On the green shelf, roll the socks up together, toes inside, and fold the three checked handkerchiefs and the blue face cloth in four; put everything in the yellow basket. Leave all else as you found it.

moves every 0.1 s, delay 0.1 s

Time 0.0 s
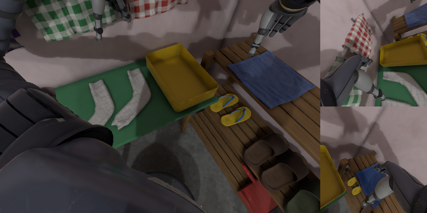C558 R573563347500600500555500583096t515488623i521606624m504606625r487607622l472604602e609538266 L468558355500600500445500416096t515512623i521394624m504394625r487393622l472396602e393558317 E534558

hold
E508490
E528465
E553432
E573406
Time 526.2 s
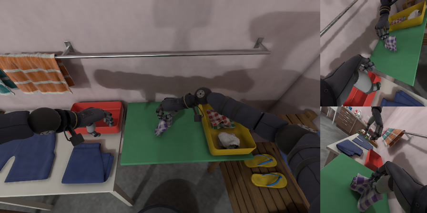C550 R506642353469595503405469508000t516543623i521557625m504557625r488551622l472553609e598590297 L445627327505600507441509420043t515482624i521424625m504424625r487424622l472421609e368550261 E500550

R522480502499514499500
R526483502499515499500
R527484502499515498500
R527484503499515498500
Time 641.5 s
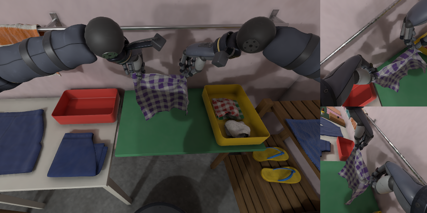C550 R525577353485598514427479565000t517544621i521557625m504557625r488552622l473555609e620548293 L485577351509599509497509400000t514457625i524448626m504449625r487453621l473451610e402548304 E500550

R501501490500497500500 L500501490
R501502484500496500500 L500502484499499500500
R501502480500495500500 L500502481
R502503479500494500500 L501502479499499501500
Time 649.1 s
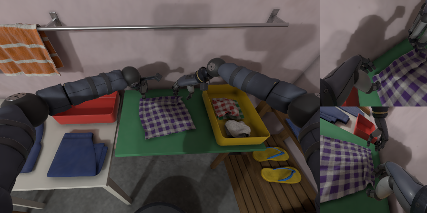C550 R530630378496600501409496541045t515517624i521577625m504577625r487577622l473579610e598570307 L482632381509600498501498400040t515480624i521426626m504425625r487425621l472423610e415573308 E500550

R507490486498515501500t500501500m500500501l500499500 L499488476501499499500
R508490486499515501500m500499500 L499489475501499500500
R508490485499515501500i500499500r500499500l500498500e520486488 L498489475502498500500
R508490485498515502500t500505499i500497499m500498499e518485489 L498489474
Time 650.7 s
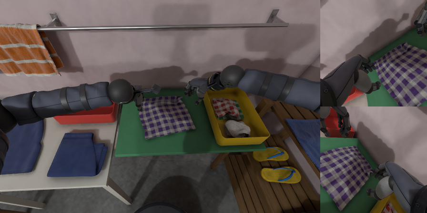C550 R538619364492600500446496584041t515519624i521575626m504575625r488576622l473577610e618559294 L481619354511599504506504400040t515480624i521426626m504425625r487425621l472423610e400570300 E500550

R489510511499507500500 L496502493500499500500e496497498
R485513515499509500500t500497500i500503499m500503500r500502500l500503500 L495501491
R483514516500510500500i500502500 L496501490501500500500
R484514515500510500500t500497500i500503500m500503500r500503500l500502500 L496502489
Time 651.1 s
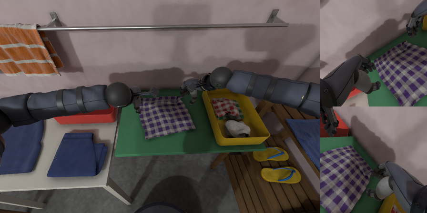C550 R533624369491600499456497590045t515517624i521577625m504577625r488577622l473580610e612561299 L479620351511599505507504400040t515480624i521426626m504425625r487425621l472423610e399570299 E500550

R484514515499510500500 L496501489
R485514515499510500500t500497500i500503500m500503500r500503500l500503500e477508514 L496501490500500501500
R487516514500510500500e479506512 L495502489
R489517512500510500500i500501500e479511510 L495502487
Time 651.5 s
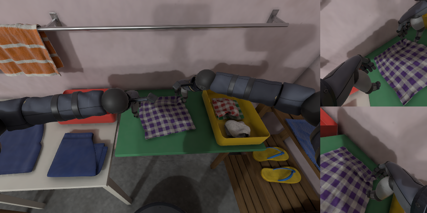C550 R526631375491600499470499595051t515514624i521580625m504580625r487581622l473583610e602566305 L478620346510599506507505400040t515480624i521426626m504425625r487425621l472423610e396570297 E500550

R493519509500511500500e483514506 L494502484
R497521505500511500500 L494502482
R500519502500509500500 L496503483500500500500
R501513500500507500500 L498502487
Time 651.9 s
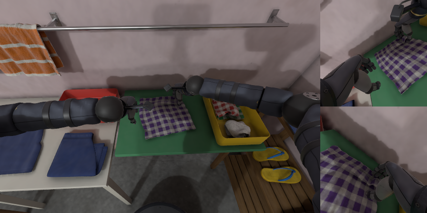C550 R523640379491600499486499599053t515513624i521581625m504581625r487581622l473584610e595571308 L475621339510599506507505400040t515480624i521426626m504425625r487425621l472423610e393571294 E500550

R501507500 L498501493
hold
L500500500
hold
hold
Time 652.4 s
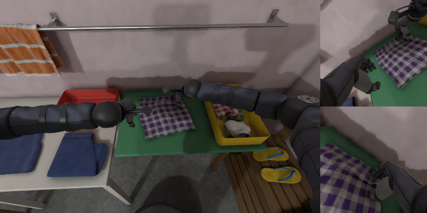C550 R523642379491600500491499600053t515513624i521581625m504581625r487581622l473584610e593574308 L474622337510599506507505400040t515480624i521426626m504425625r487425621l472423610e392572293 E500550

hold
R501502500501501499500
R501504501
R500503500501500500500
R500500500
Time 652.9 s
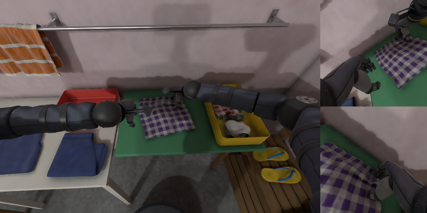C550 R524644379492600501491498600053t515513624i521581625m504581625r487581622l473584610e593574308 L474622337510599506507505400040t515480624i521426626m504425625r487425621l472423610e392572293 E500550

hold
R500500500
hold
R500501500
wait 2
Rt500497500i500502500m500502500r500502500l500502500
R500501501t500496500m500503500
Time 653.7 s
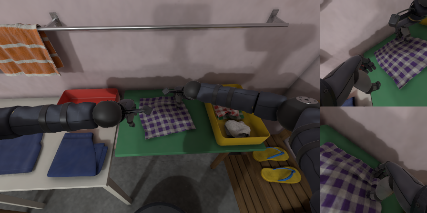C550 R524644379491600502491498600053t515513624i521581625m504581625r487581622l473584610e593574308 L475622337510599506507505400040t515480624i521426626m504425625r487425621l472423610e392572293 E500550

R500501502t500494500i500504500m500505500r500504500l500503500
R499501503t500494500m500505500
R500501503t501493500i500504500m501507500r500505500l500502500
R500501502499499500500t501494501r500503500l500503499
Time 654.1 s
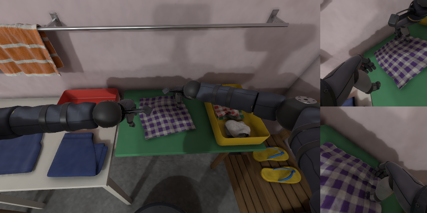C550 R523644380491600501491498600061t515508624i521584625m504585625r487585622l473587610e592575308 L475622337510599506507505400040t515480624i521426626m504425625r487425621l472423610e392572293 E500550

R500502502t501493500i500504500m500506500r500504500l500504499
R500502502t500497500m500505501
R500502502t500498500i500504500m500507501r500504500l499505498
R500502503
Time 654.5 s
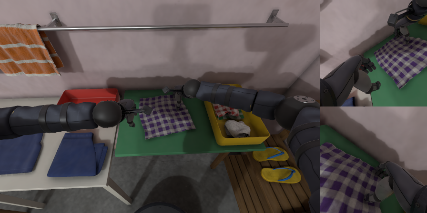C550 R523644381491600501490498600073t515501624i521589625m504591625r487589622l473590609e592574309 L475622337510599506507505400040t515480624i521426626m504425625r487425621l472423610e392572293 E500550

R500502503t500498500i500504500m500507500r500504500l500504498
R500503503t500499500i500503500m499506500r500503500
Rt500497500i500504500m499507500r500504500l499506498
R500502502l499506498
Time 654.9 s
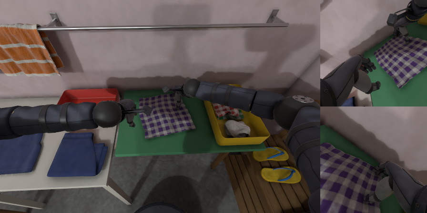C550 R523644382491600501490498600080t515499624i521593626m504596625r487593622l473591608e591574309 L475622337510599506507505400040t515480624i521426626m504425625r487425621l472423610e392572293 E500550

R500502503t500495500i500504500m500507500r500504500l499506497
R500503503
R500503503t500493499i500504500m500508500r500505500l500504498
R500503502t500493499l500501500
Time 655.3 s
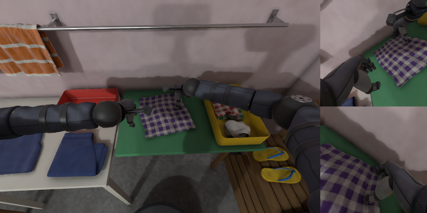C550 R523644383491600501490498600087t515497625i521597626m504600625r487598622l472597606e590574309 L475622337510599506507505400040t515480624i521426626m504425625r487425621l472423610e392572293 E500550

hold
R500503501t500496499l500501500
Rt500501500r500498500l500499500
Rt500508502i499497501m500499501r500496500l500498501
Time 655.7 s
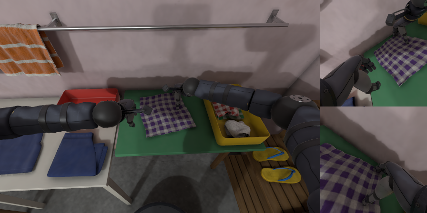C550 R523644384491600501490498600096t515490624i521600626m504604625r487601622l472599605e590575309 L475622337510599506507505400040t515480624i521426626m504425625r487425621l472423610e392572293 E500550

Rt500513503i499495501m500496501r500496500
Rt500514503i500494501
Rt500512502m500495500
Rt500510501i500497500
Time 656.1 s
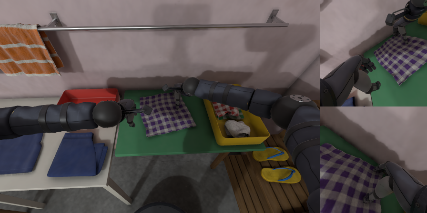C550 R523644384491600501490498600087t515497626i521595627m504603626r487597622l473597606e590574310 L475622337510599506507505400040t515480624i521426626m504425625r487425621l472423610e392572293 E500550

Rt500507501i500499500r500499500
Rt500504500r500498500l500499500
Rt500501500i500502500
R501503500t500498499i500503499m500501500
